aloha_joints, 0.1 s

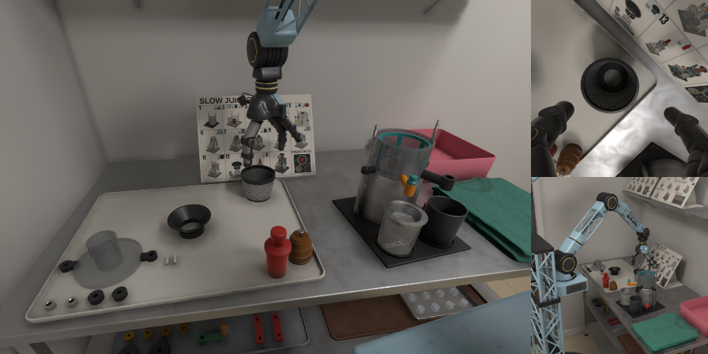R joints -10 42 0 91 0 47 68, 782 127 159, 0 0 -100, 53 -85 0, 125, tips 0 -75 176, 30 124 157, 0 73 179, -30 125 157. Torso joints 581. Camera 83 333 500, 83 -24 -51, -28 -96 1
[-0.171, 0.741, 0.003, 1.584, -0.002, 0.821, 1.188, 0.82, 0.000, -0.075, 0.176, 0.030, 0.124, 0.157, 0.000, 0.073, 0.179, -0.030, 0.125, 0.157, 0.581]

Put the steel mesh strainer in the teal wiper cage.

[-0.195, 0.781, 0.002, 1.578, 0.002, 0.781, 1.209, 0.83, 0.000, -0.074, 0.176, 0.030, 0.125, 0.157, 0.000, 0.074, 0.179, -0.030, 0.125, 0.157, 0.581]
